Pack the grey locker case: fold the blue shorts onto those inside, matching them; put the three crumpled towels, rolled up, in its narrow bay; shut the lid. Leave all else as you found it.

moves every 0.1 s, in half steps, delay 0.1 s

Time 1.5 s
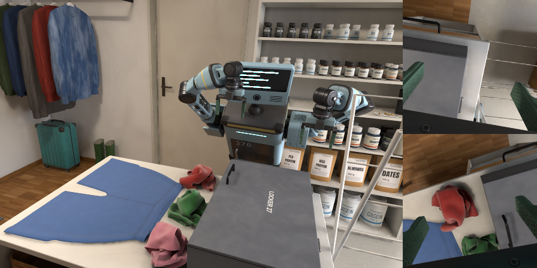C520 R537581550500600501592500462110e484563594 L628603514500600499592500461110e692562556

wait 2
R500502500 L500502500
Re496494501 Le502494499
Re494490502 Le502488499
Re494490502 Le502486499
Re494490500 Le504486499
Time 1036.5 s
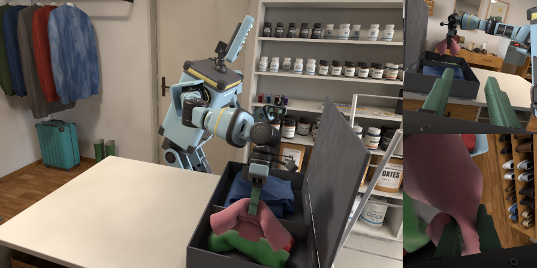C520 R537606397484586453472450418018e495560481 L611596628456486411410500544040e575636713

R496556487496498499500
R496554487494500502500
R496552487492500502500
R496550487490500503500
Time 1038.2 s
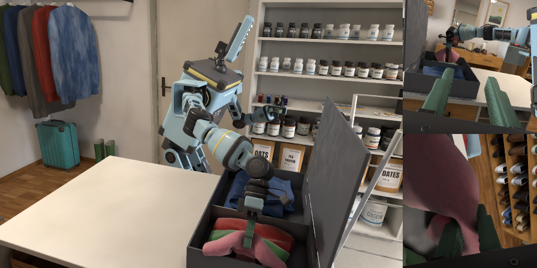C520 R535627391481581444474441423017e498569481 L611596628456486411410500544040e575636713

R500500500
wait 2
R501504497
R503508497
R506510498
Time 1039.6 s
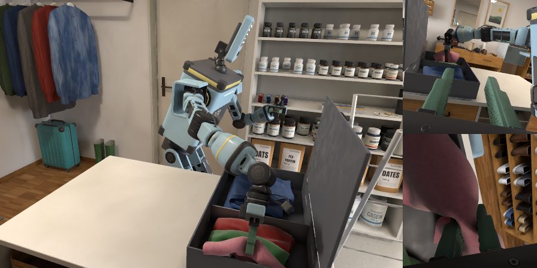C520 R537633390482582445474442423017e503572482 L611596628456486411410500544040e575636713

R505510503
R503510503502500499500
R501510504
R503510503502500499500
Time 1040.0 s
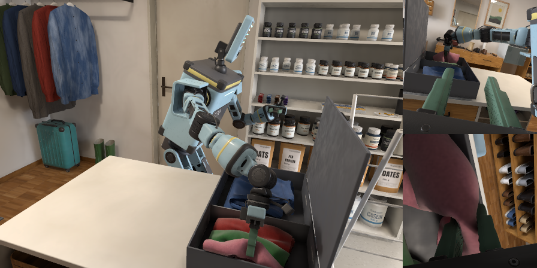C520 R538635391482582446474443422017e504573482 L611596628456486411410500544040e575636713

R503510503502500499500
R503510503504500499500
R501512504
R502512506502500499500
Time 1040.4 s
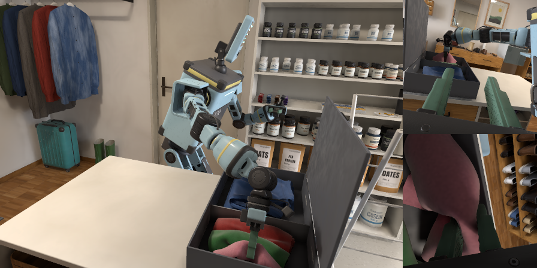C520 R539637392483583448474445421017e505574483 L611596628456486411410500544040e575636713

R504510505
R503510503502500499500
R501510504
R501510504502500499500
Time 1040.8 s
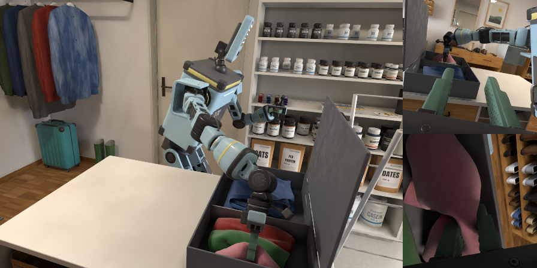C520 R539640393483584449473446420017e506575483 L611596628456486411410500544040e575636713

R501510504
R502510506502500499500
R502510506
R501510504502500499500
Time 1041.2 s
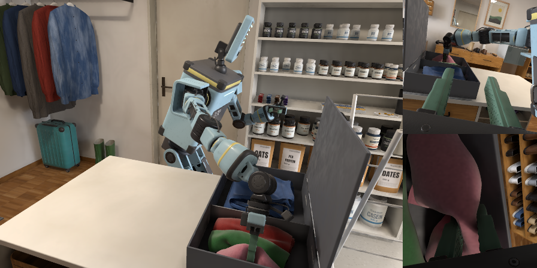C520 R540642394483585450473447420017e506576483 L611596628456486411410500544040e575636713

R501512504
R501512504502500499500
R501510504
R501510504502500499500
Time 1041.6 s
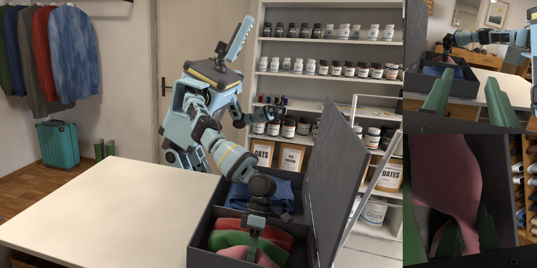C520 R540644394484585450473448419017e506577483 L611596628456486411410500544040e575636713

R501506504
R501502502502500499500
hold
hold
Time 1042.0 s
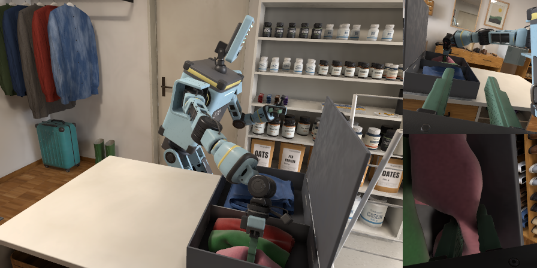C520 R540646395484586451473449419017e506578483 L611596628456486411410500544040e575636713

hold
R501504502
R501510502
R501512502
R501512502
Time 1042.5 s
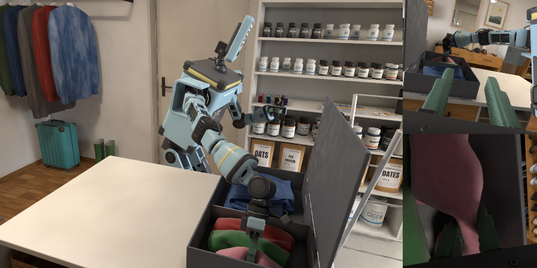C520 R540647395484586451473449419017e507578483 L611596628456486411410500544040e575636713

R501512502500502500500
R501510502
R500510500500500500500
R500512500
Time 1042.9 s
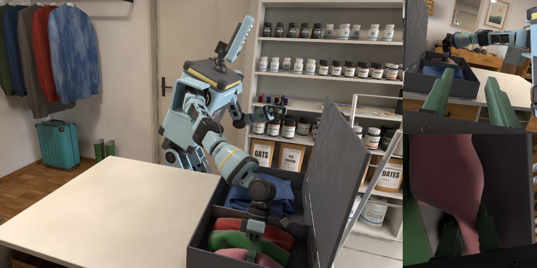C520 R540649396483586451472448419017e508580484 L611596628456486411410500544040e575636713

R500512500
R497510499
R497510497
R499512496
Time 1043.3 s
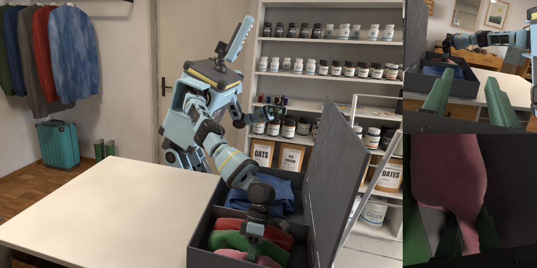C520 R540652395483586451472448419017e509581484 L611596628456486411410500544040e575636713

R501512496
R499510496
R499510498
R500498500
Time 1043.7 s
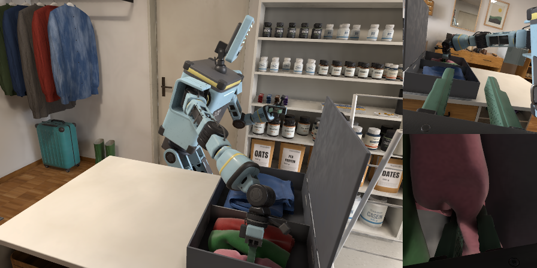C520 R540653395483586451472448419017e512584486 L611596629456486411410500544040e575636713

hold
hold
hold
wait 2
R500500500500500500510
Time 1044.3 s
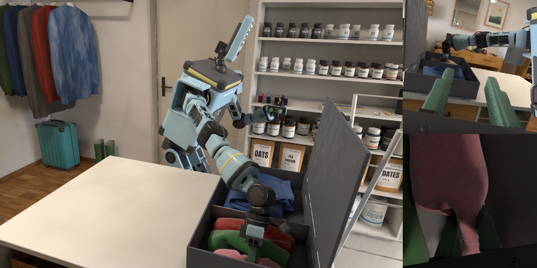C520 R540653395483586451472448419017e512583485 L611596629456486411410500544040e575636713

R500496500500500500519
R499494503
R501492502500500500504
R502488506
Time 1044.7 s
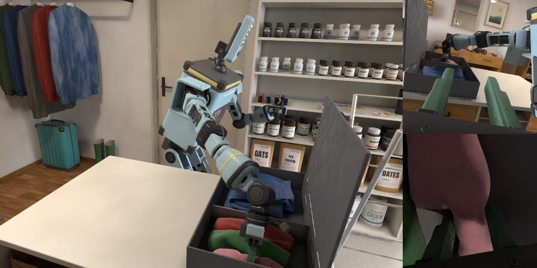C520 R540652395483586451472448419036e511582485 L611596628456486411410500544040e575636713

R503480510
R505468515
R507460523500500500504
R510452524
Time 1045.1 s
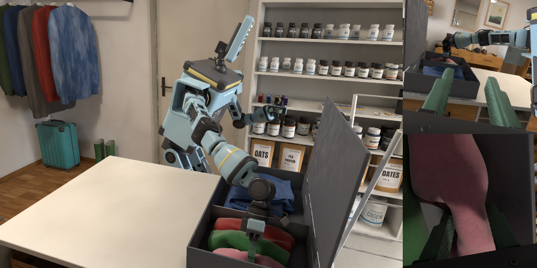C520 R541648397483585451473448419040e505578483 L611596628456486411410500544040e575636713

R509446522501500497508
R502450520504496492500
R494456521504494488510
R489460523505494484500
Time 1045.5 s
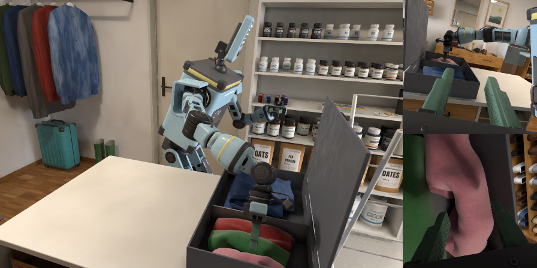C520 R542637402486586451472449418052e496571481 L611596628456486411410500544040e575636713

R488460521507494483510
R486458521506492481500
R487460523506492481509
R482462523506492479500
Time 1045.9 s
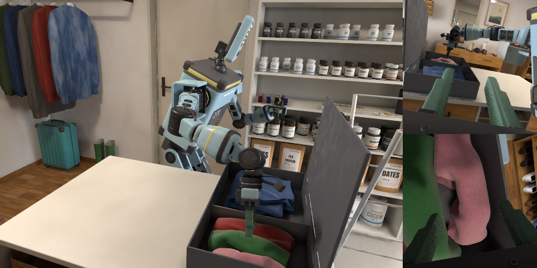C520 R540627406500589454471456415072e481568482 L611596628456486411410500544040e575636713

R480466521505490477506
R475466521503492472500
R475468521503492470505
R474468523502492468500
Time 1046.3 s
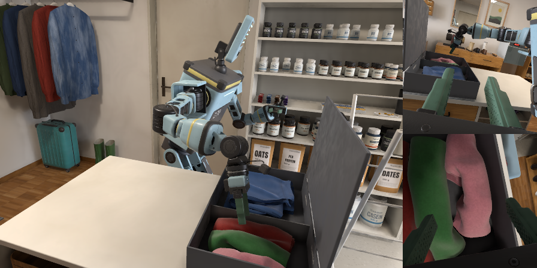C520 R535619411519589458469465412087e465567485 L611596628456486411410500544040e575636713

R474468523502492468505
R471470522500492468500
R470472523500492468505e435516534
R469478521501492470500
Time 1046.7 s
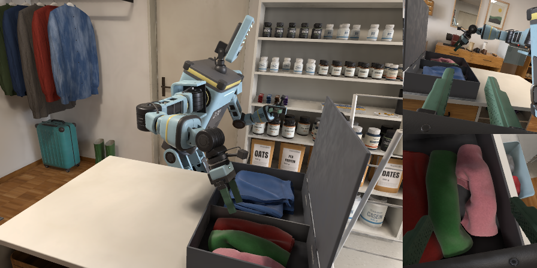C520 R529612416542582460467473410097e449568492 L611596628456486411410500544040e575636713

R471480520501492472504
R471484520502492474500
R470486518502492474504
R470488518503494476500
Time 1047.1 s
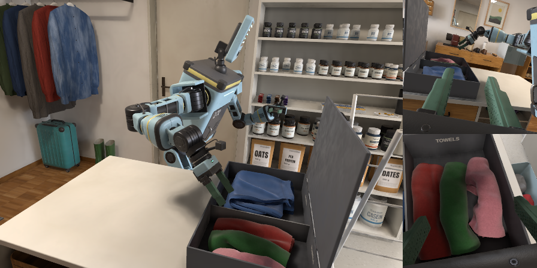C520 R523608421560571464467480408106e438571500 L611596628456486411410500544040e575636713

R473490515501494479500
R484496509500496487500
hold
hold
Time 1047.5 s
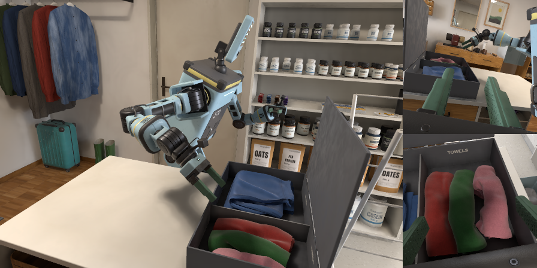C520 R517605424572561466468486406110e432575506 L611596628456486411410500544040e575636713

hold
hold
hold
R506500492504508501496
R513502483508518504492
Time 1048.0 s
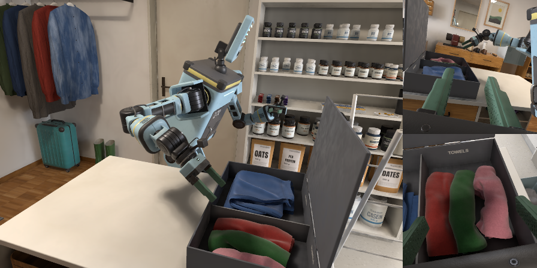C520 R517606424572561467469486406110e432575506 L611596628456486411410500544040e575636713

R517502480508520504500
R517502480508522504496
R514504479508522506500
R515506480508522506495e523492480
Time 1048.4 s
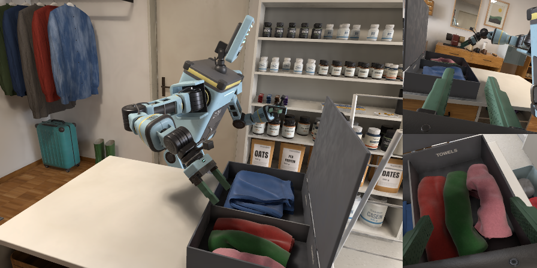C520 R520606420565565461456490411098e435572502 L611596628456486411410500544040e575636713

R517506480508522506500
R517506480508524506495
R514508479508524506500
R514510479508524506495
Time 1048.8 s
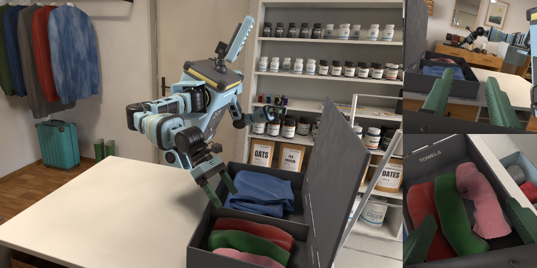C520 R524608415555571455441494419088e441569498 L611596628456486411410500544040e576636713

R516510478510526505500
R517512480510528505495
R515514480509528508500
R515514480511528507494
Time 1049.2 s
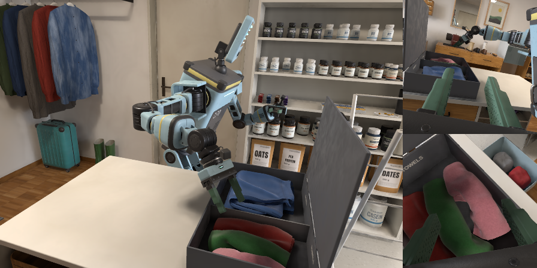C520 R527610411542576451427497432078e448568493 L611596628456486411410500544040e576636713

R515514480511528507500
R513516481511528507495
R513518481511530507500
R513518483511530507494
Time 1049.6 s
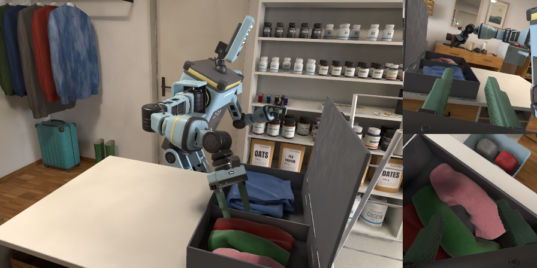C520 R530613407528582450414498449067e458567487 L611596628456486411410500544040e576636713

R512518486511530507500
R510518484510528505497
R511518484505530503500
R513518483503530501497e547496491
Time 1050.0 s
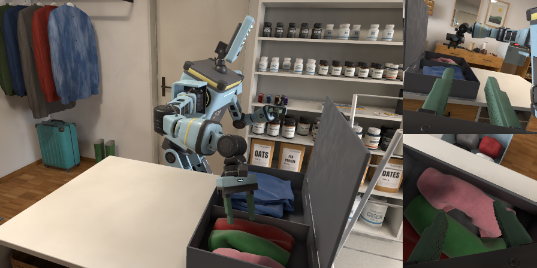C520 R533617403513587453405497469058e470567484 L611596628456486411410500544040e576636713

R513520483500530500500
R513520483497530499500
R510526486496528499500
R510526486497526499495
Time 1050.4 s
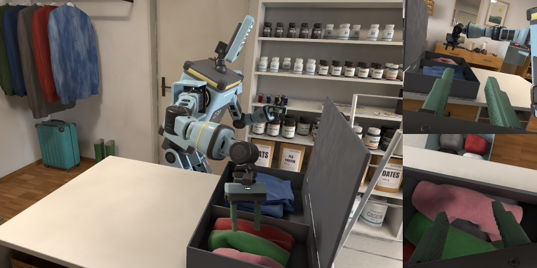C520 R536622399502588452400497491055e481567482 L611596628456486411410500544040e575636713

R509528489497526499500
R510528491497526499500
R505528490497524499500
R504530492497524499496
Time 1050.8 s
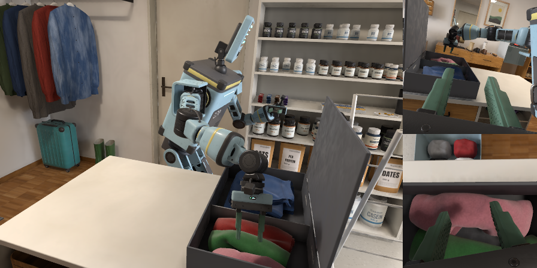C520 R538628397493587451401498512050e490569481 L611596628456486411410500544040e575636713

R502532493497524499500
R501530496497522499500
R499532496497514499500
R499536498
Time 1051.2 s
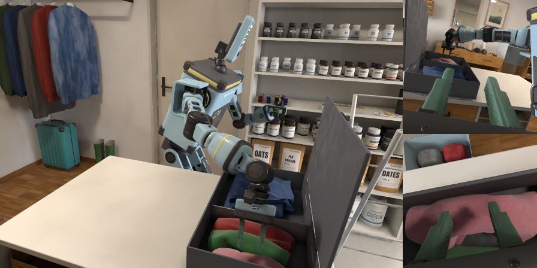C520 R538635395485586451404500529046e499573481 L611596628456486411410500544040e575636713

R499524498500502500500
hold
hold
hold
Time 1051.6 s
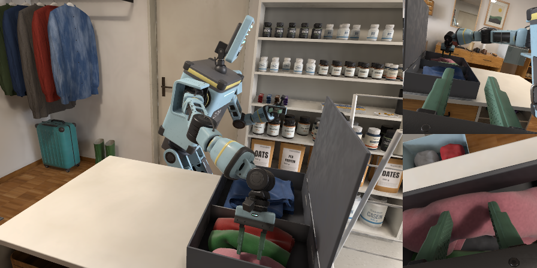C520 R538640395484586451405500532046e501575482 L611596628456486411410500544040e575636713

R498502501500500500503
R500506500
R500510500500498500505
R500512500
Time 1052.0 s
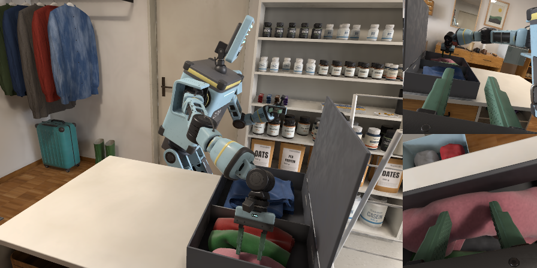C520 R538640395484586451405500532053e501576482 L611596628456486411410500544040e576636713

R498512501
R500510500
R500510500500500500507
R499512503
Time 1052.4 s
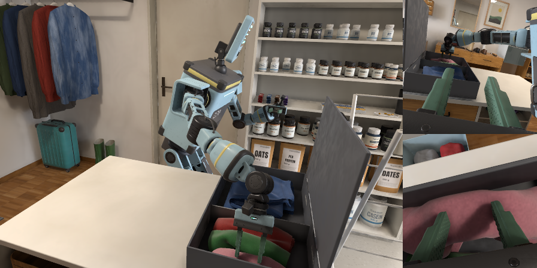C520 R538643395484586451405500531060e502577482 L611596628456486411410500544040e575636713

R499512503500500500508
R497510503
R499510503
R497510503500500500509
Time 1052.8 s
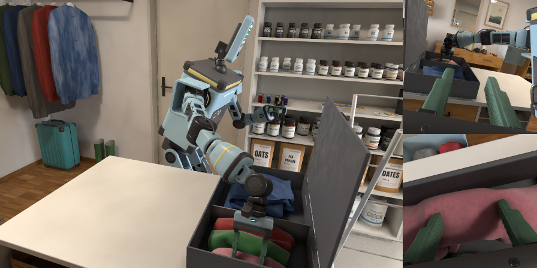C520 R538645396484586451405500531068e502578482 L611596628456486411410500544040e575636713

R499512503
R497510503500500500509
R497510503
R497510503500500500508
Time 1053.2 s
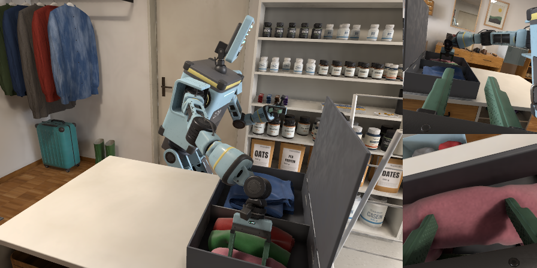C520 R537648396484586451405500531086e501578482 L611596628456486411410500544040e575636713

R496508501
R496504501
R498502501
hold
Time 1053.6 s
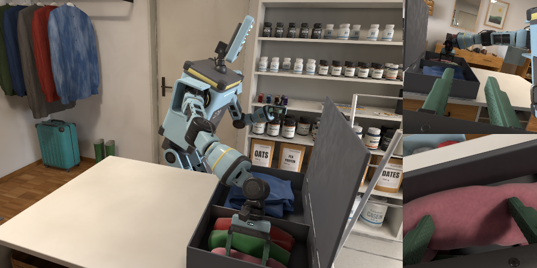C520 R536649397484586451405500531094e500579482 L611596628456486411410500544040e575636713

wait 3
R500502500
R503502501
hold
R500500500
